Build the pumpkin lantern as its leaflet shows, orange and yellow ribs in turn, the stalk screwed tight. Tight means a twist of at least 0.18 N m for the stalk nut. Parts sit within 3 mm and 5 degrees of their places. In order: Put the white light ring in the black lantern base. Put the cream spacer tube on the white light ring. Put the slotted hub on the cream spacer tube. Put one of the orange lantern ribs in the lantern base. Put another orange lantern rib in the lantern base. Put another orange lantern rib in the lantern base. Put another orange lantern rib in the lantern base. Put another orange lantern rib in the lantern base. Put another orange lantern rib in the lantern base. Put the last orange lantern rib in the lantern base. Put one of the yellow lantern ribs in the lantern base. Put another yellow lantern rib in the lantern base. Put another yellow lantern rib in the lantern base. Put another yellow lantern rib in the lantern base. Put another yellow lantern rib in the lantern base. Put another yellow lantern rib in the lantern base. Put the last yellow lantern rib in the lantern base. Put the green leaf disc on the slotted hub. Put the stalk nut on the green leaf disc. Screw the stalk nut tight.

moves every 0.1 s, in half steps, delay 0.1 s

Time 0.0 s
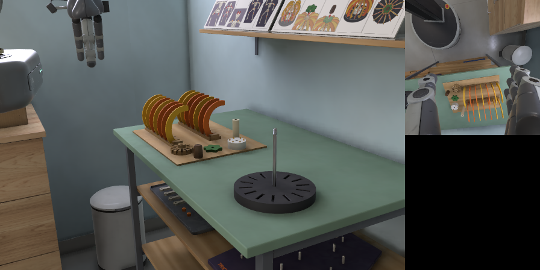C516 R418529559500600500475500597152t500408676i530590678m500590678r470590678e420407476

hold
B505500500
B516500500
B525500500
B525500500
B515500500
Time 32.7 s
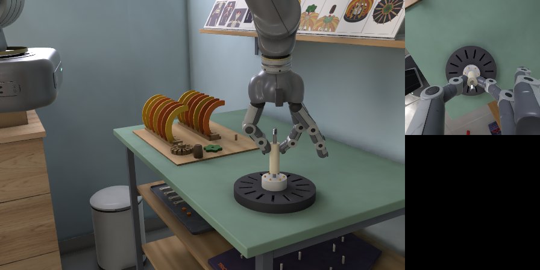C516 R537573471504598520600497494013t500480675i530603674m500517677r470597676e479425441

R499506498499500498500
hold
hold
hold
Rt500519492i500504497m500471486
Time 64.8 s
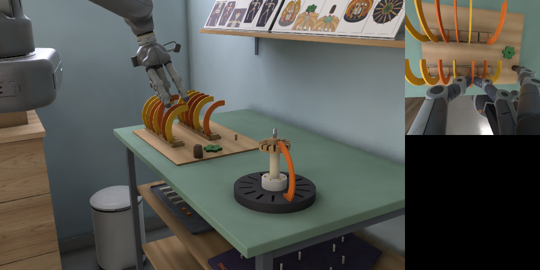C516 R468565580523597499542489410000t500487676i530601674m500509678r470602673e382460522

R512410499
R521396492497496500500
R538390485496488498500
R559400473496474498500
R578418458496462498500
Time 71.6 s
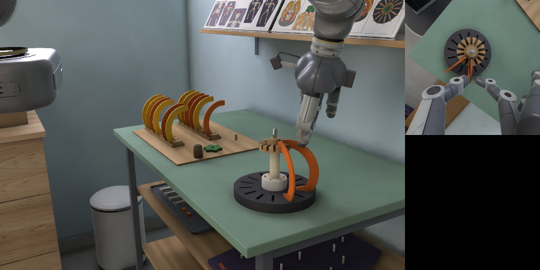C516 R552564465486597518544489589011t500481676i530623658m500516678r470622660e484436459

R465468583499526498500i500501499r500503497
R452472599497538500500r500503497
R444474605497546500500r500503497
R438478607498552497500r500503497
R434482605498558497500r500503497e417468566
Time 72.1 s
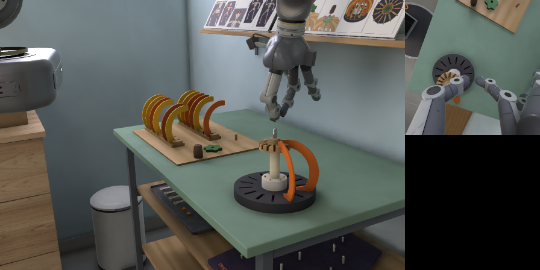C516 R539555493496598520574489566012t500481676i530624657m500516678r470619662e466424474

R434486600496560498500
R437488595496560498500r500507494
R439490587497558500500
R438492582496556501500r500507493
R438494582496558501500r500503497e409514569
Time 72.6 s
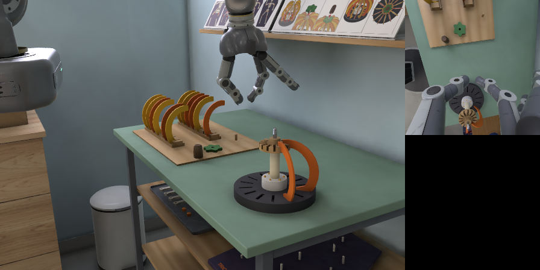C516 R523552517507598517597490521012t500481676i530624657m500516678r470623658e447420488

R436496586494560499500r500502498e403524571
R433496586493560500500r500503498e402532566
R430498585494560502500r500504496e402544566
R427500588494562502500r500502498
R422502591494562502500
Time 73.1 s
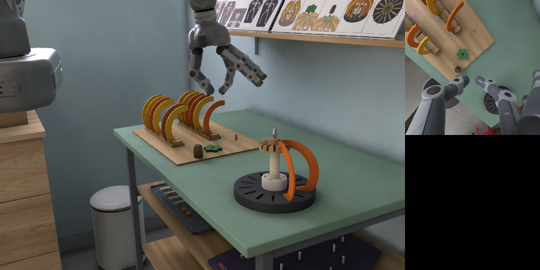C516 R505551540512599506593490465012t500481676i530624657m500516678r470624657e421427507

R418506592494562502500
R416510589496560501500
R413514585497554502500
R416518576498544504500
R427524563500536503500e459556522
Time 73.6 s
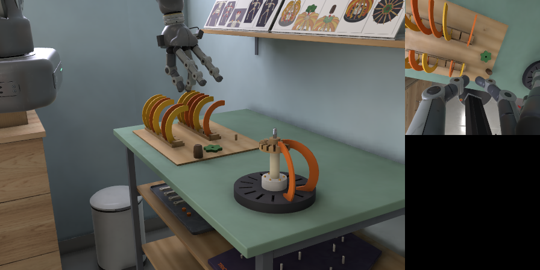C516 R482553564511599494560489421012t500481676i530624657m500516678r470625657e399444519

R446532545500526503500e470548516
R465538527498516501500
R484536511501510502500
R494530502
R500520497
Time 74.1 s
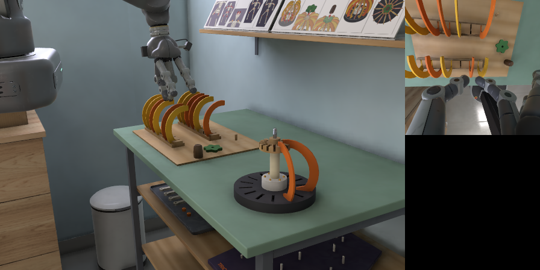C516 R471563573508599491544489411012t500481676i530624657m500516678r470625657e392457524

R502512499
R502506499500500500500
hold
hold
hold
hold
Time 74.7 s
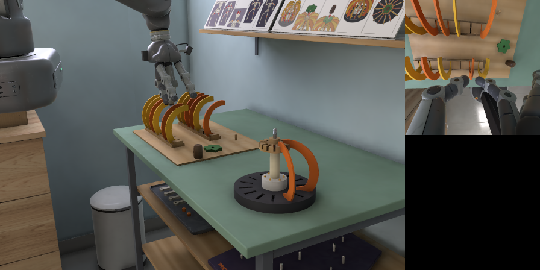C516 R471565573508599491544489411012t500481676i530624657m500516678r470625657e393458524

hold
R502512499
R502524499
R503528498
R502524496
R500518497
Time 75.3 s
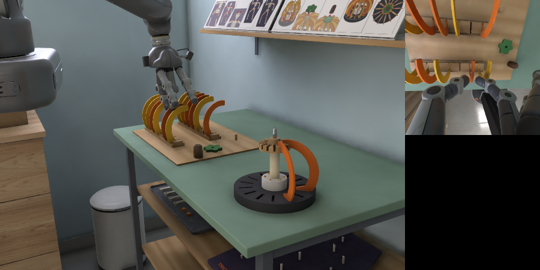C516 R472570573508599491544489411012t500481676i530624657m500516678r470625657e393460525

R500512500
hold
hold
R500498497
hold
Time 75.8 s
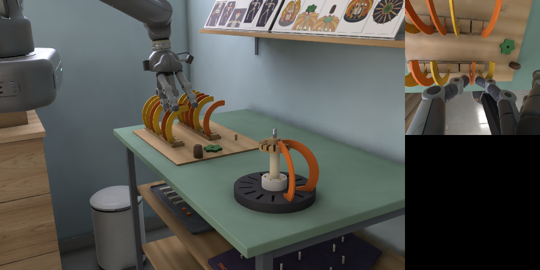C516 R472572572508599491544489411012t500481676i530624657m500516678r470625657e394462526

R500500500t500504500m500495500
Rt500505500
Rm500494500
Rt500505500m500494500
Rt500505500
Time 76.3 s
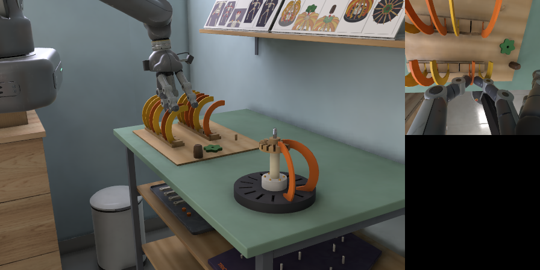C516 R472572573508599491544489411002t500485676i530624657m500511679r470625657e394462526

Rt500501499m500497498r500499501
Rt500503498i500496504m500492496r500496504
R500498500t500505497i500493506m500488494r500493506
R500486500i500493506m500490495r500493506
R500472500t500506498i500492506m500490496r500492506
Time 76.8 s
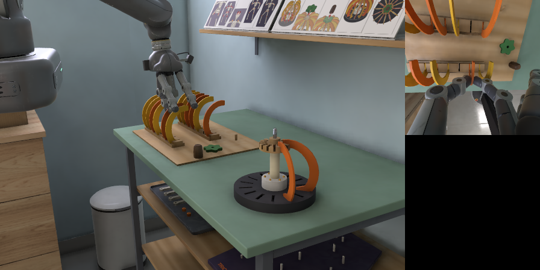C516 R472571573508599491544489411000t500486675i530620661m500509678r470620661e394462526

R499462498i500492506r500492506
R500452497500498500500i500492506r500492506
R503432498500488500500i500492505r500492505
R507414493500474500500i500492505r500492505e496446476
R515398482500460500500i500492505r500494504
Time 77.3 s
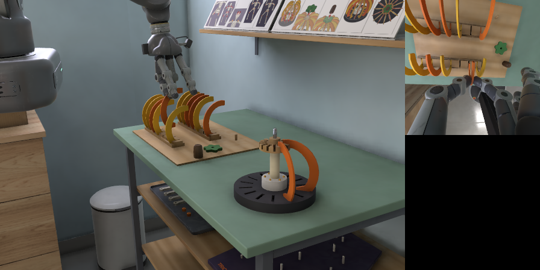C516 R472554572509599493553489416000t500487676i530607670m500509678r470607671e392450521

R524392471499450498500i500492504r500493504
R539398455499440498500r500496502
R552412439500434500500
R565432425502430499500i500496502r500498501
R573452417502426499500
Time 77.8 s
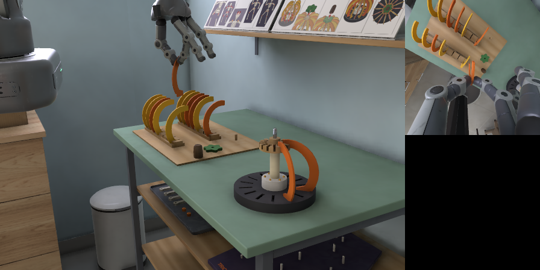C516 R482531561512599500587489453000t500487676i530598675m500509678r470601674e397430509

R576472413500422500500
R576486413500422500500e578446438
R572498418503426500500e576462444
R565506422503428500500e576474452
R563512426500430500500e575484460
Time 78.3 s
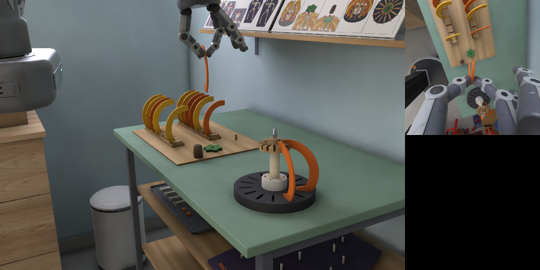C516 R502526537509599510597489523000t500487676i530595676m500509678r470599675e417412491

R564516428500432500500e575492464
R563520429503432500500e576500469
R563524429503432500500e576510473
R564528428501430502500e579518476
R566534427501430502500e584524477
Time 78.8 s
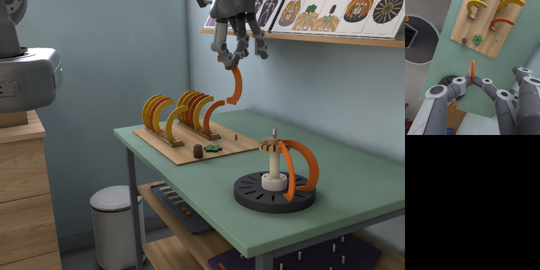C516 R519532518500599515562489578000t500487676i530595676m500509678r470599675e438411481

R568540423501428502500e587530478
R571546421501426502500e589540477
R573552419501428502500
R573558422500434500500
R569562425500438500500
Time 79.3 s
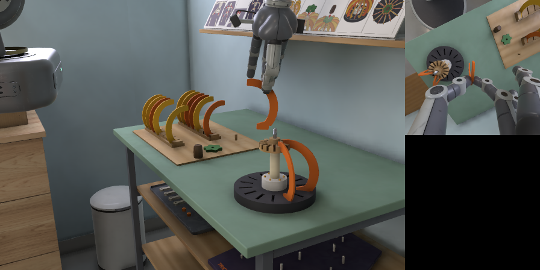C516 R538544496488599511498489599000t500487676i530595676m500509678r470599675e462421474

R561562433500448500500
R553560443500458500500
R537556459500470500500
R523550474500482497500
R512538486500490497500e517526503
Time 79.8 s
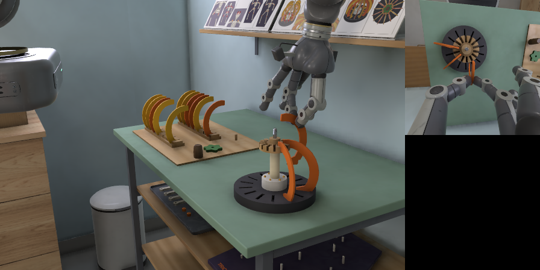C516 R552561481483598505459488590000t500487676i530595676m500509678r470599675e481436467

R504526495
R500518500
R500510500
R500504500
hold
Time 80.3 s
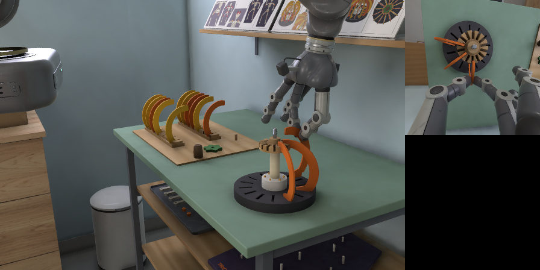C516 R553566480484599505456488589000t500487676i530595676m500509678r470599675e484441467

hold
hold
hold
R500502500497498500500
R498504501494498499500
R498506501
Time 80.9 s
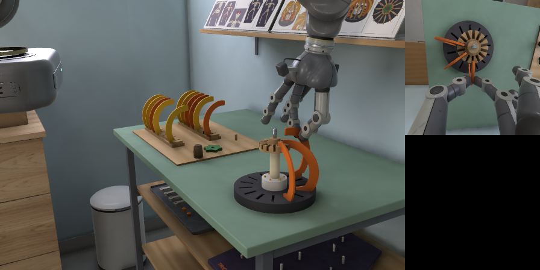C516 R553567480484599503455490589000t500487676i530595676m500509678r470599675e484441469

R500506500499500498500
R500506500
R500506500500500497500
R494508499503500493500
R489508495506500491500
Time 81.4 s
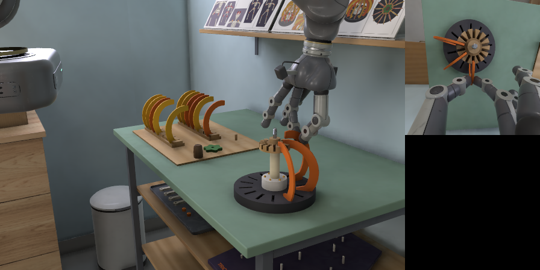C516 R553569480486599503455491589000t500487676i530595676m500509678r470599675e484442469

R490506492506500491500
R491506491505500494500
R495504496
R499502498502500499500
R500500500
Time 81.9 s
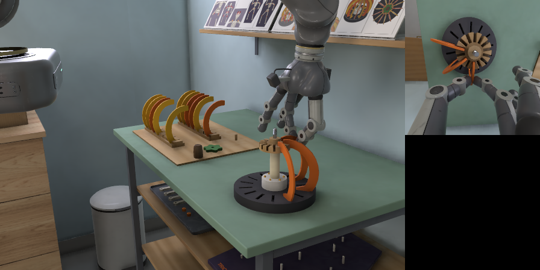C516 R551570479492599507455490589000t500487676i530595676m500509678r470599675e482437467

hold
Rt500505498i500499500m500493497r500499500
Rt500502499i500499500m500497499
Rt500499500i500501500m500501500r500501500
Rt500498500i500501500m500502500r500501500
Rt500496500m500503500
Rt500495500m500504500
Ri500514492m500505500r500512492
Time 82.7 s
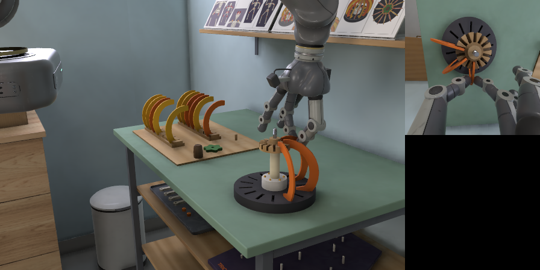C516 R551570479492599507455490589004t500484676i530596676m500512678r470599675e482437466

Rt500499500i500517490r500514491
Ri500516490r500516490
R502488499i500516489r500515489
R502476499i500513491r500511491
R500470503i500509493r500507494
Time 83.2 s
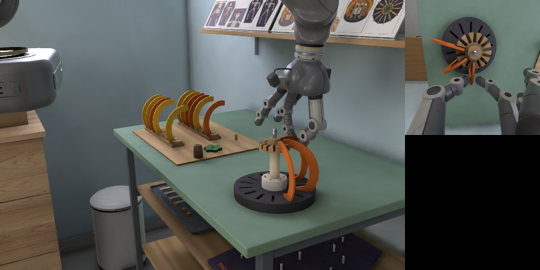C516 R552569478492599507454490588012t500482676i530619662m500517678r470619662e481436466

R492470513
R481472535i500502498
R468476559500500497500
R452480585503500493500e455470537
R441484600504500492500i500503497e448470541
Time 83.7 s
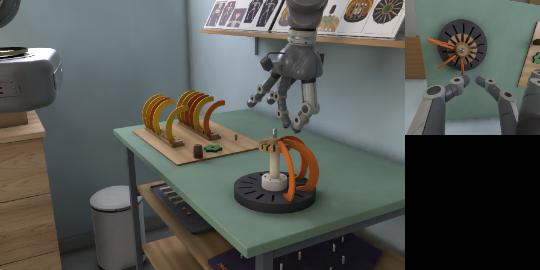C516 R548562486493599508454490588012t500482676i530623659m500517678r470624657e476431468

R438486607504500492500i500503497e447472540
R439488609506500491500e447476540
R438490610508500490500
R436490611506500488500i500504496
R436492611506500488500
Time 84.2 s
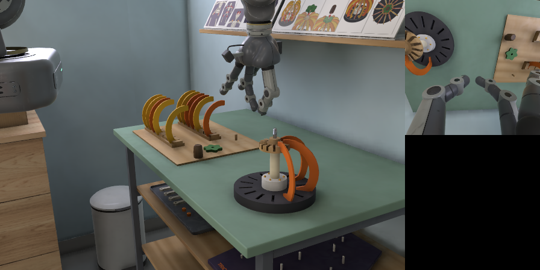C516 R531558515502599513454490588012t500482676i530622659m500517678r470624657e462424480

R438494610506500488500
R438494610506500488500e442496543
R438492610508500487500e439500545
R436494611508500487500e439506545
R438496610508500487500e438512548
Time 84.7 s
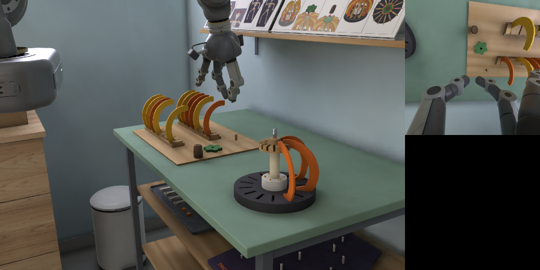C516 R514556546513597518453490588012t500482676i530622659m500517678r470624657e446422491

R438498610506498488500e437518549
R439500611506498488500e436524552
R439502611508500490500e436532552
R442504609506500491500
R451510600504500492500
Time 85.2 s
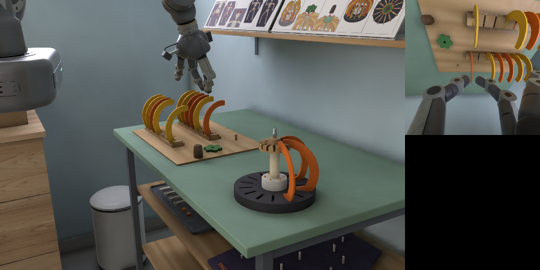C516 R498556577523594524452489587012t500482676i530622659m500517678r470624657e429428505

R459516588504500492500
R475526566
R491532546
R503530525
R505524511
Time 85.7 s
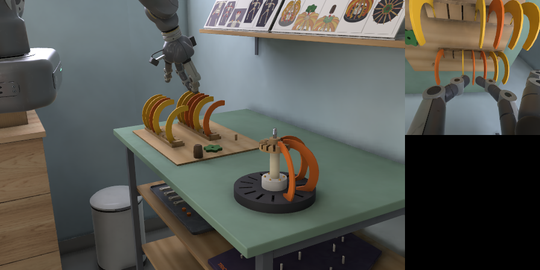C516 R489562599528593526452490587012t500482676i530622659m500517678r470624657e420441517

R504516502
R503508500
R503502500502500499500
hold
hold
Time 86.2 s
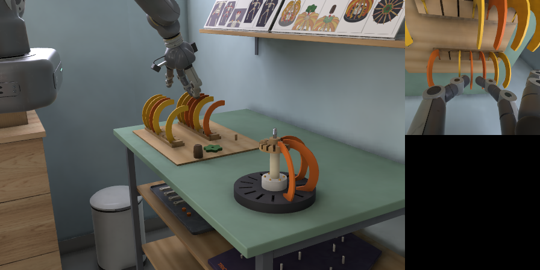C516 R490566601528592527452490587012t500482676i530622659m500517678r470624657e421444518

R502500499
hold
hold
hold
R504510502
R511522505501498502500
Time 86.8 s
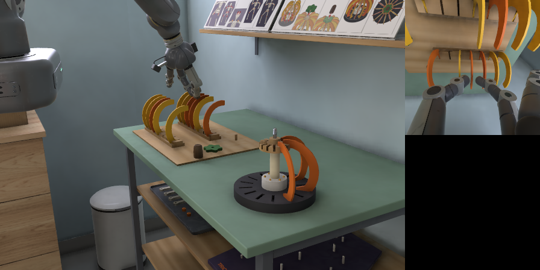C516 R490566601528592527452490587012t500482676i530622659m500517678r470624657e421444518

R512526506
R509524506
R502518503
R502510503
hold
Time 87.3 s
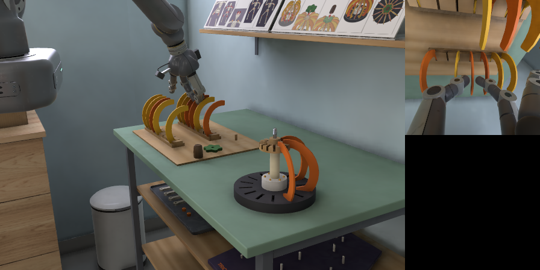C516 R492572602527592527451489586012t500482676i530622659m500517678r470624657e425449520

Rt500499500
hold
hold
Rt500504500i500503498m500494499
R500500500500502500500
Rt500504500m500495500
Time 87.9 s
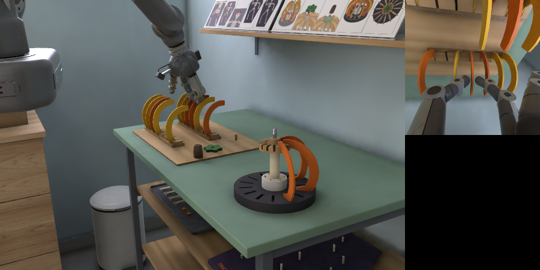C516 R492572602528592527451489587005t500484676i530624658m500513678r470624657e425450520

Rt500504500m500496500
Rt500504500m500496500
Rt500501500m500498499
Rt500503498i500497503m500494497r500498502
Rt500505497i500493506m500490495r500493506
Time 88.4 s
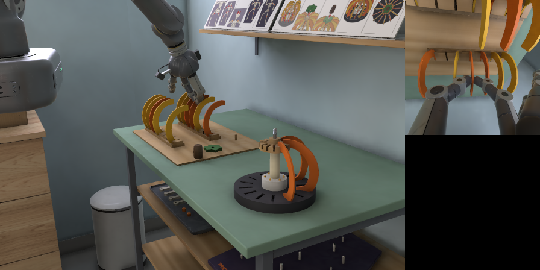C516 R492572603528592527452489587001t500486676i530624657m500510678r470624658e425450520

Ri500493506r500493506
Rt500506498i500492506r500492506
R499496498i500492506r500492506
R500486500i500492506r500492506
R500472500i500492505r500492505
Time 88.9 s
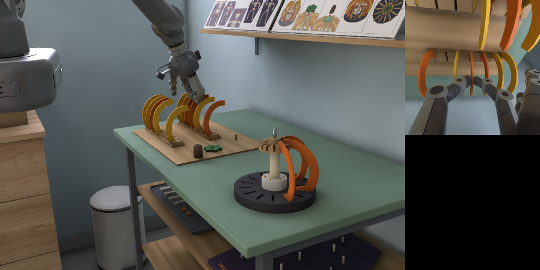C516 R492572602528592527452489587000t500487675i530613666m500510677r470613666e425449520

R500460500i500492505r500492505e490480492
R499448498i500492505r500494504e486474490
R499430496500506500500i500492505r500493504e478466486
R500412493500512500500r500496502
R499398478499520498500
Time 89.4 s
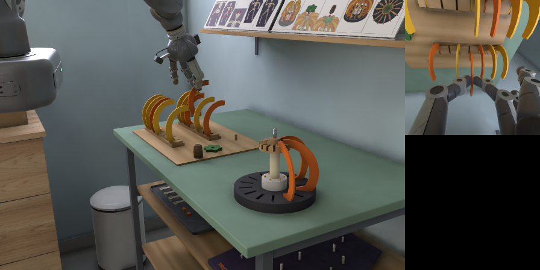C516 R492557602528592527454488588000t500487675i530601674m500510677r470602673e421443517

R499392464499524498500i500499500r500498501
R500404444499528498500
R503426424499530498500i500499500r500497501
R505456403499532498500i500497501e450456464
R507480388498534497500r500498501
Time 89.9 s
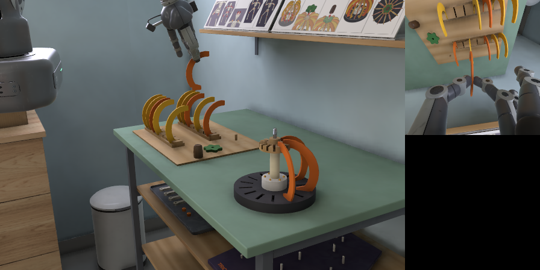C516 R492533587535591520477488596000t500487675i530598675m500510677r470598675e410427508

R508502379498538497500i500497501r500497501
R514516378498540497500
R518526380498542497500e465498495
R519532381496542498500e469508505
R521536383496542498500e478514511
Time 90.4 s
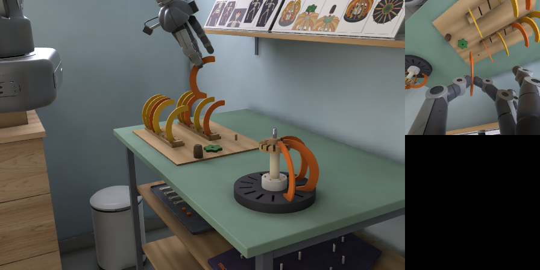C516 R496535554542591506512488599000t500487675i530595676m500510677r470595676e400420501

R526536384498542497500
R531536383498540497500
R533538387496538498500
R538538390496536498500
R542540392496534498500e531530530
